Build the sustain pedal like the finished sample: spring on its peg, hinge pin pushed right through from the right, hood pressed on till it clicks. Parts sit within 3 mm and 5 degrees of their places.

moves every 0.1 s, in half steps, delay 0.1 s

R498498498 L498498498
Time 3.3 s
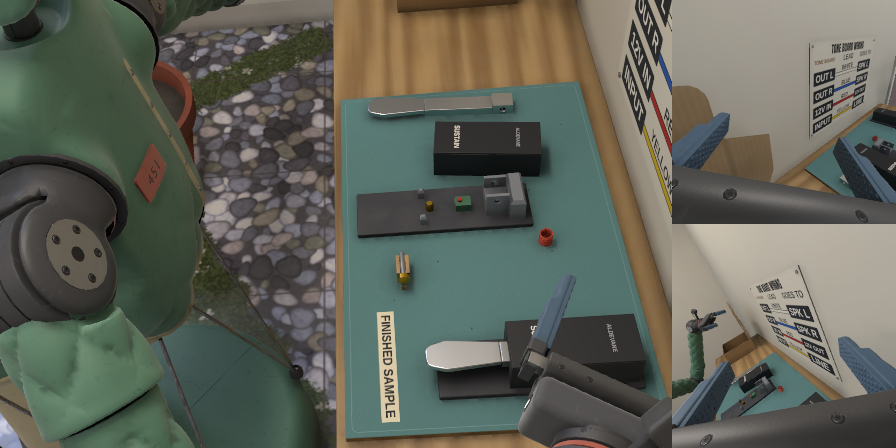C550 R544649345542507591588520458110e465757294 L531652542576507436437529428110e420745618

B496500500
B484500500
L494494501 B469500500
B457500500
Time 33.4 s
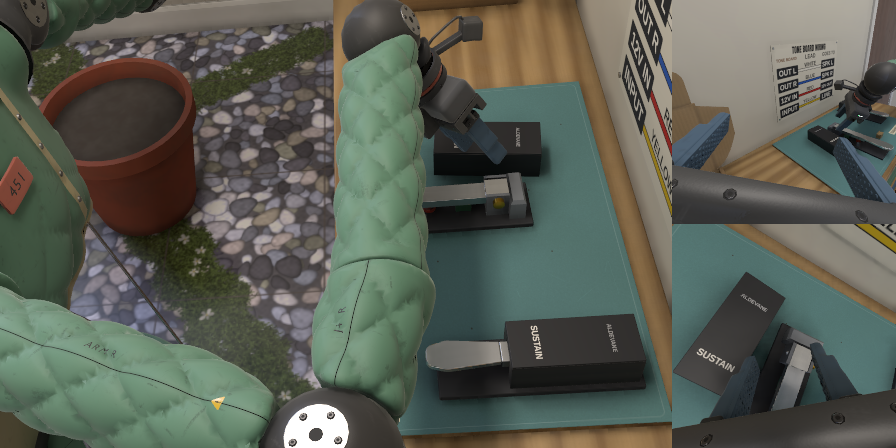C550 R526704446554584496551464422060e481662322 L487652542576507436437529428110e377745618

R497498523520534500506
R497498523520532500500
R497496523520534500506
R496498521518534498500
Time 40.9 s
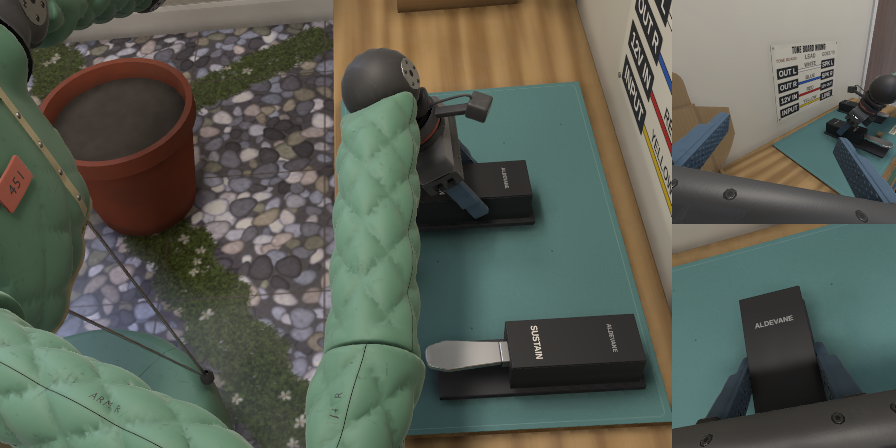C550 R524714438552586501501500400060e477680313 L487652542576507436437529428110e376744618

R498504498
R498502496500500500512
R498502496
hold
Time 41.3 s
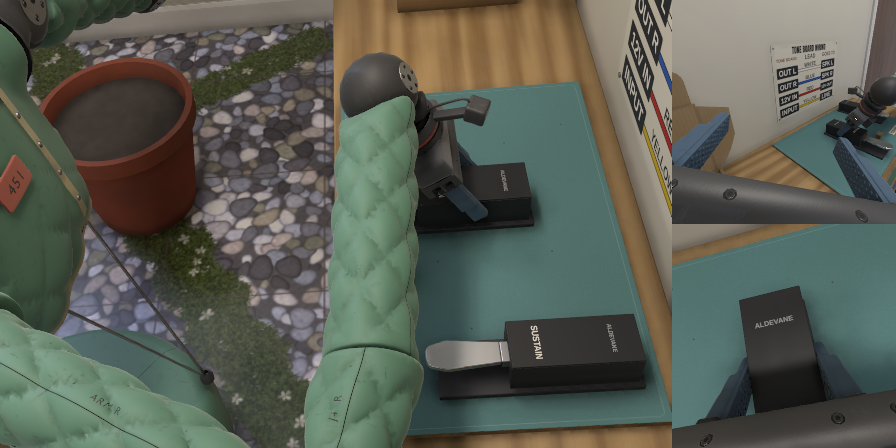C550 R523715438553585501502500400060e476681313 L487652542576507436437529428110e376744618

hold
R496494498
R488474499
R480452498
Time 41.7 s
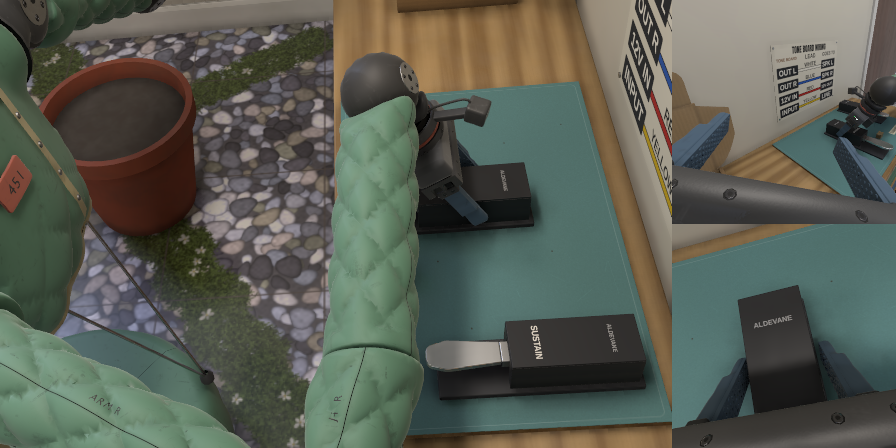C550 R523715437552586501501500400072e476681313 L487652542576507436437529428110e376745618

R472436497e502466502 Le502500502
R465432492500500500505e498464496
R452430481e492466487
R442436470500500500509e485470476
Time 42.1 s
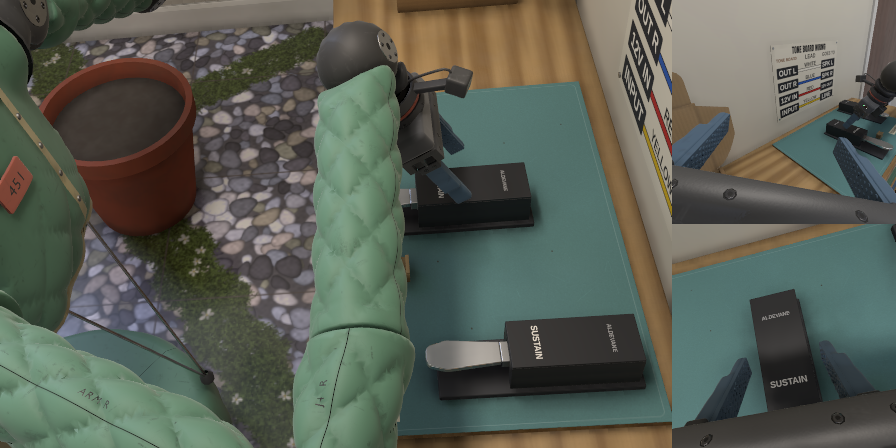C550 R517702437552586501502500400077e476674313 L487652542576507436437529428110e376745618

R438442465
R440446465500500500503
R448454468
R459464476
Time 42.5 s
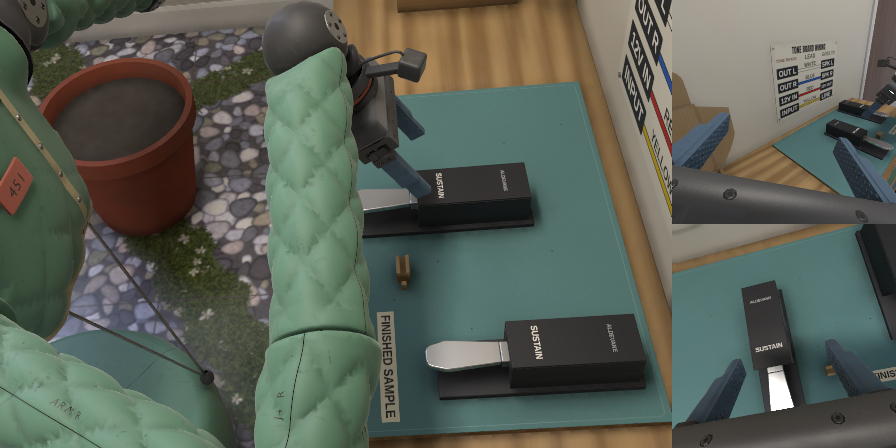C550 R504690430552585501502500400085e472668307 L487652542576507436437529428110e377744619

R476482487
hold
hold
hold
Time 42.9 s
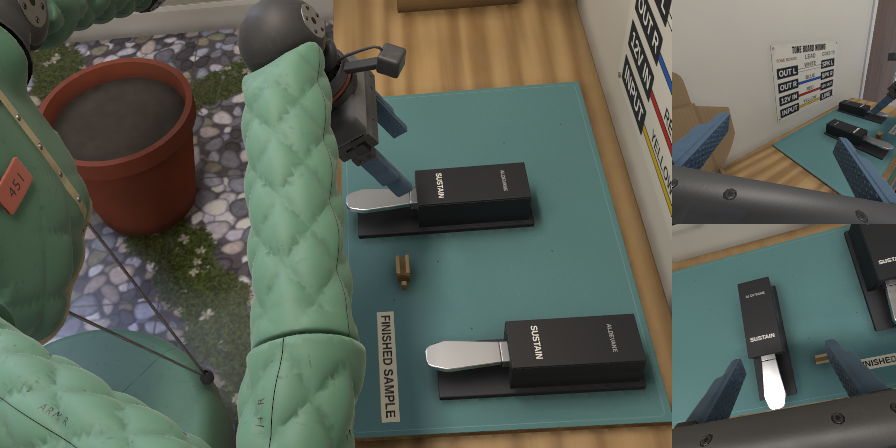C550 R500687427552585501502500400085e470665304 L487652542576507436437529428110e376745619

R498496498
hold
hold
hold
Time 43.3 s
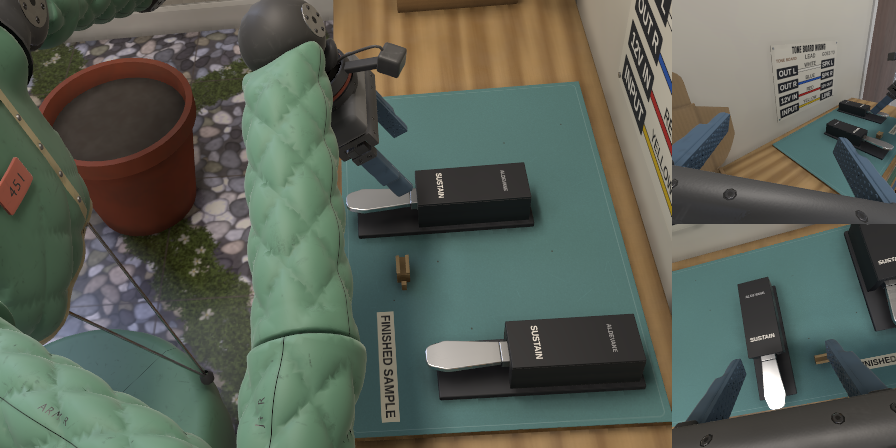C550 R500687427552585501502500400085e470665304 L487652542576507436437529428110e376745619

hold
hold
hold
hold
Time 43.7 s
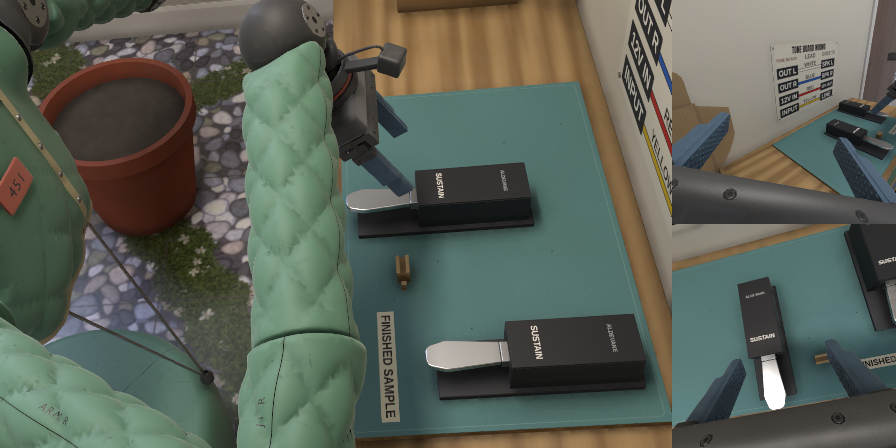C550 R500687427552585501502500400085e470665304 L487652542576507436437529428110e376745619

hold
hold
hold
hold
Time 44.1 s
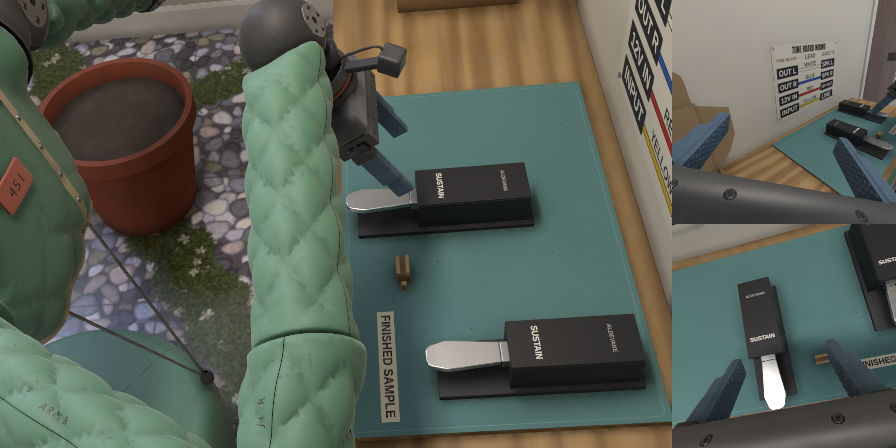C550 R500687427552585501502500400085e470665304 L487652542576507436437529428110e376745619

done
